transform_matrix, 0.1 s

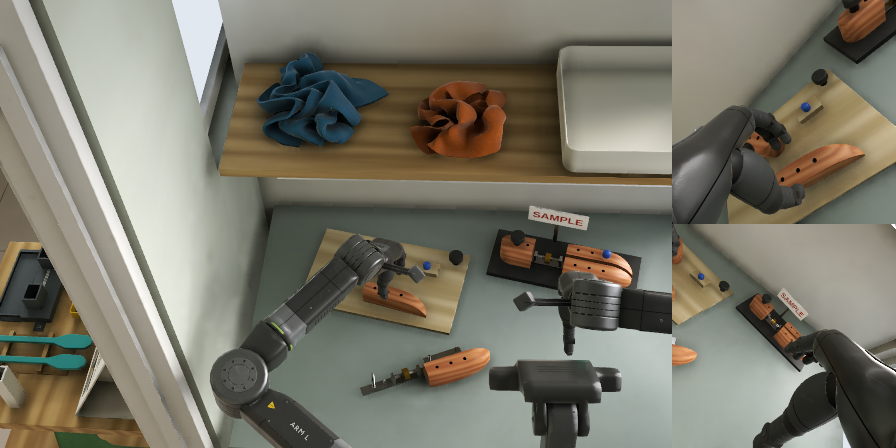R 434 -44 233, 0 0 -100, 100 0 0, 96, tips 15 -12 123, 21 106 124, 4 106 125, -13 107 122, -28 104 102. L 607 277 80, 0 0 -100, -97 26 0, 50, tips 15 -14 124, 24 -79 126, 6 -79 125, -10 -41 66, -21 -40 59. Base. Camera -465 142 1580, 62 13 -77, 11 -99 -8
right matrix: 0.001 1.000 -0.003 0.434 1.000 -0.001 -0.001 -0.044 -0.001 -0.003 -1.000 0.233; gripper: 0.096; thumb: 0.015 -0.012 0.123; index: 0.021 0.106 0.124; middle: 0.004 0.106 0.125; ring: -0.013 0.107 0.122; little: -0.028 0.104 0.102
left matrix: -0.257 -0.966 -0.001 0.607 -0.966 0.257 -0.002 0.277 0.002 0.001 -1.000 0.080; gripper: 0.050; thumb: 0.015 -0.014 0.124; index: 0.024 -0.079 0.126; middle: 0.006 -0.079 0.125; ring: -0.010 -0.041 0.066; little: -0.021 -0.040 0.059
base: 0.000 0.000 0.000

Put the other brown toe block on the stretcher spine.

left matrix: -0.257 -0.966 0.000 0.607 -0.966 0.257 -0.002 0.277 0.002 0.000 -1.000 0.075; index: 0.024 -0.080 0.126; ring: -0.010 -0.040 0.066; little: -0.022 -0.040 0.059
